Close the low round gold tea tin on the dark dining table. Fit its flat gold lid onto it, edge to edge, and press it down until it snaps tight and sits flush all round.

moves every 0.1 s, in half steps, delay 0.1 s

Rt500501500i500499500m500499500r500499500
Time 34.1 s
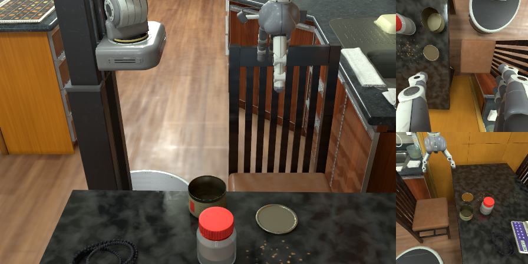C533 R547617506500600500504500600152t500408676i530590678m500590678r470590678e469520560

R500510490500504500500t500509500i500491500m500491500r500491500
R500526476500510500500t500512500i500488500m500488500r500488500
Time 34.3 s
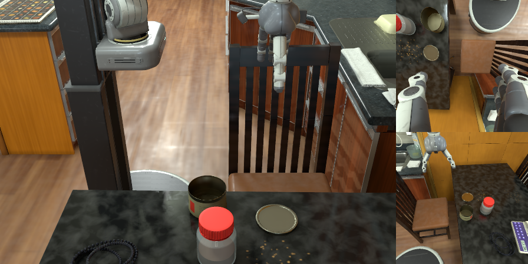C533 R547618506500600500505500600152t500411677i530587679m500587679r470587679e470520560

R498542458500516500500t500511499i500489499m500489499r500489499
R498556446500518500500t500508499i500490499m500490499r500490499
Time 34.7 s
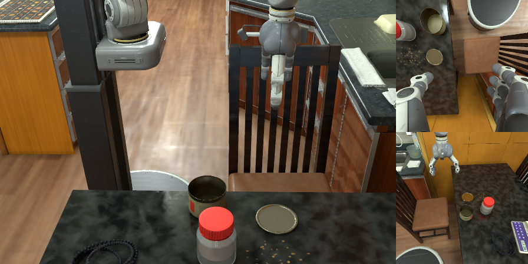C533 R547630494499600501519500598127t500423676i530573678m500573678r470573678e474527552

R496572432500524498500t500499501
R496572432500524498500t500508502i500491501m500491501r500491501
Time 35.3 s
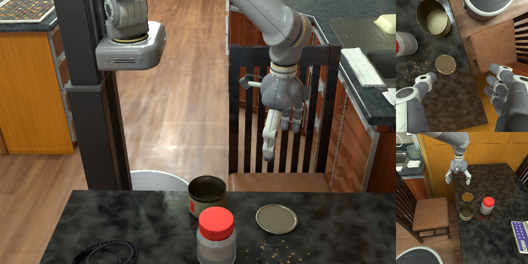C533 R546655472500600502546499589113t500430677i530567678m500567678r470567678e483546536

R498576438498524498500
R498578442500522498500t500495499
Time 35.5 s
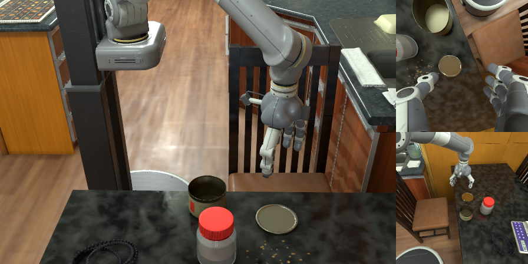C533 R546663465500600502554499584114t500430676i530568679m500568679r470568679e485554531

R500574450500520498500
R498566458498518498500
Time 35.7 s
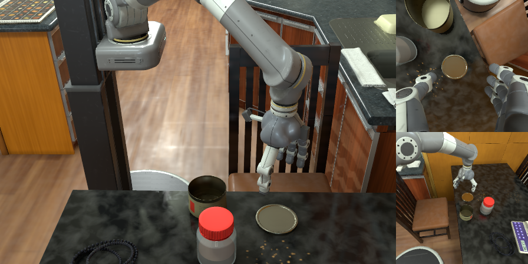C533 R546672459500600502560498580118t500428676i530569678m500569678r470569678e487563527

R498556468498516498500
R500546476498512498500
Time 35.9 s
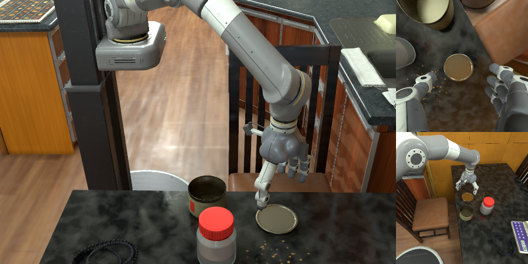C533 R545678455501600502565498576118t500428676i530570678m500570678r470570678e488570524

R500532486498506500500
R500512494
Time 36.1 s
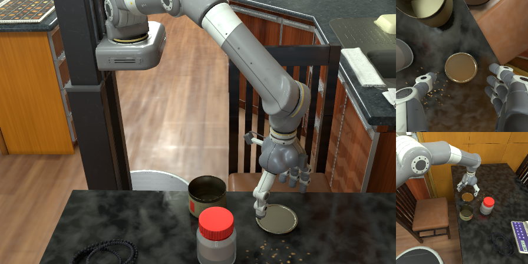C533 R545682454501600502567498574118t500428676i530570678m500570678r470570678e488572524

hold
hold
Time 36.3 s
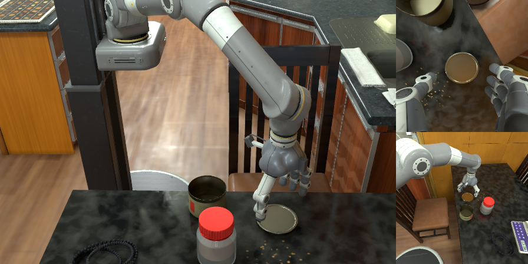C533 R545682453501600502567498574118t500428676i530570678m500570678r470570678e488574523

R500504502
R502520502
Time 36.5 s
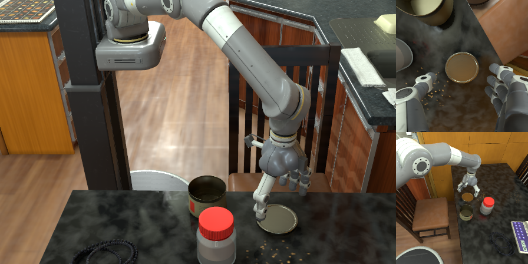C533 R545682453501600501567498574118t500428676i530570678m500570678r470570678e488574523

R502538504
R502548504
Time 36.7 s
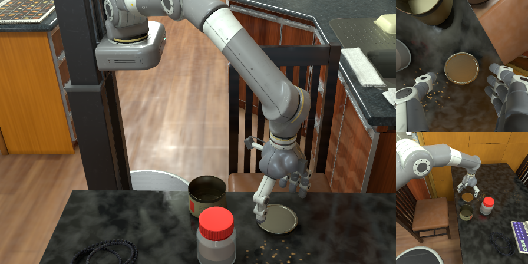C533 R546687454501600502567498574118t500428676i530570678m500570678r470570678e489576523

R504544502
R502538502
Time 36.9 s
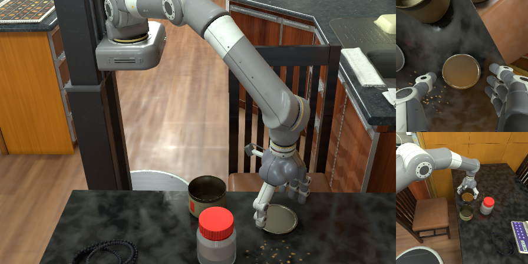C533 R546692454501600502567498574118t500428676i530570678m500570678r470570678e490580522

R500530500
R500524500
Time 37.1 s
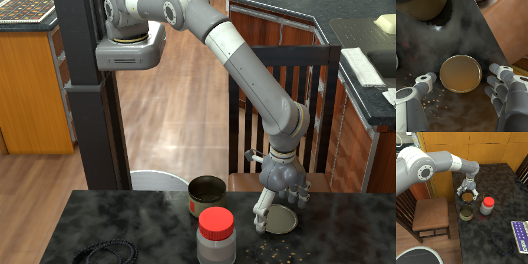C533 R546695454501600502567498574118t500428676i530570678m500570678r470570678e490582522

R500514500
R500508500
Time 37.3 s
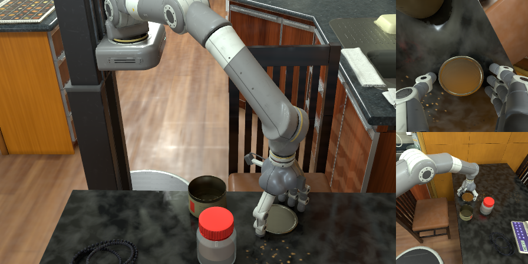C533 R546697454501600501567499574118t500428676i530570678m500570678r470570678e490583522

Rt500508500i500496500m500496500r500496500
hold
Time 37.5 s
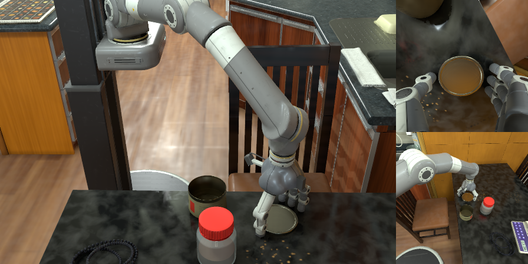C533 R546697454501600501567499574118t500428676i530569678m500570678r470570678e490583522

hold
Rt500504500i500495500m500495500r500495500
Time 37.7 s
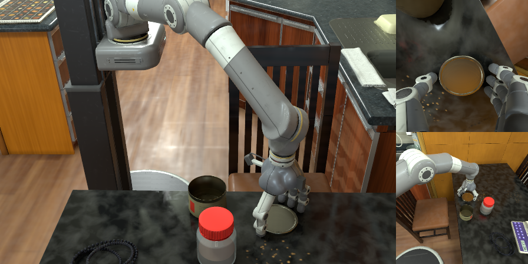C533 R546697454501600501567499574112t500432675i530567678m500567678r470567678e490583522

hold
Rt500499501i500495500m500495500r500495500
Ri500495500m500495500r500495500
Ri500495500m500495500r500495500
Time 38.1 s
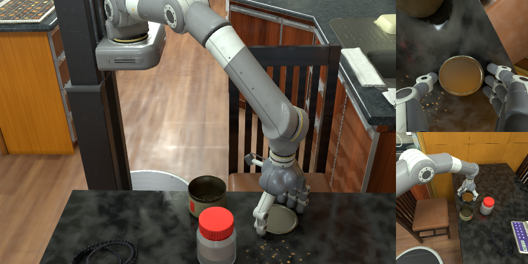C533 R546697454501600501567499574109t500431676i530564678m500564678r470563678e490583522

Rt500499500i500495500m500495500r500495500
Ri500495500m500494500r500494500
Ri500494500
Ri500494500m500500501r500494500
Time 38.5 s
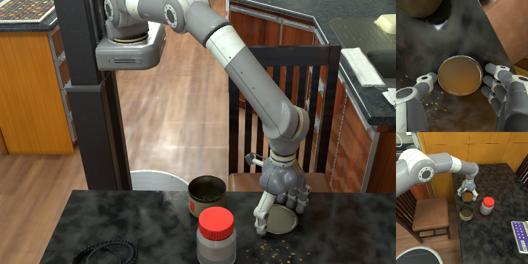C533 R546697454501600501567499574106t500430676i530558678m500559678r470558678e490583522

Ri500494500m500501500r500494500
Ri500494500r500494500
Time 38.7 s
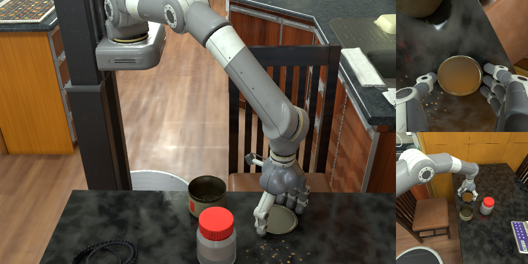C533 R546697454501600501567498574107t500430676i530555678m500560678r470555678e490583522

Ri500494500r500494500
hold
Ri500494500r500494500
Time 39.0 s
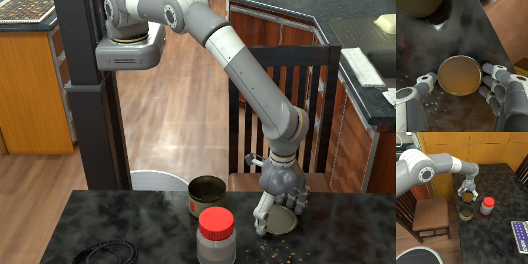C533 R546697454501600501567498574107t500429676i530552678m500560678r470552678e490583522

Rr500500501
Ri500495500
Rt500509500i500499500m500498500r500499500
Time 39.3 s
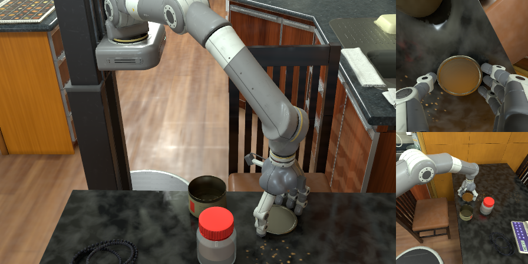C533 R546697454501600501567498574108t500429676i530550678m500560678r470553678e490583522

Rt500511500r500497500
Ri500499500m500498500
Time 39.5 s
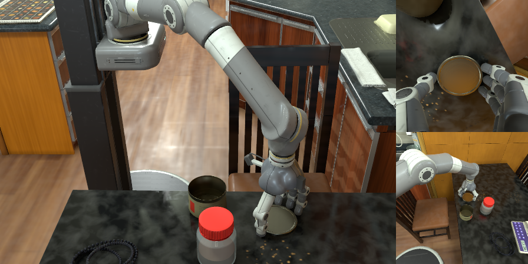C533 R546697454501600501567498574106t500431676i530551678m500560678r470553678e490583522

Ri500497500
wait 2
R500494502
